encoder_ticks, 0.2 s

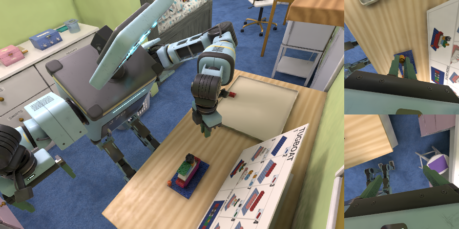R joints 48 102 24 131 125 -109 48, 301 -379 224, 0 0 -100, 0 -100 0, 110. L joints 150 26 -100 101 -68 88 138, 490 88 152, 0 0 -100, 91 -40 0, 14. Torso joints 284. Base. Camera 742 -291 718, -52 47 -71, 75 66 -11
2593,3205,2323,3542,3469,811,2598,110,3749,2346,915,3192,1278,3048,3620,14,284,0,0,2048

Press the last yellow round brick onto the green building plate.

2595,3206,2325,3540,3472,810,2598,110,3750,2234,921,3101,1294,3039,3639,0,282,0,0,2048
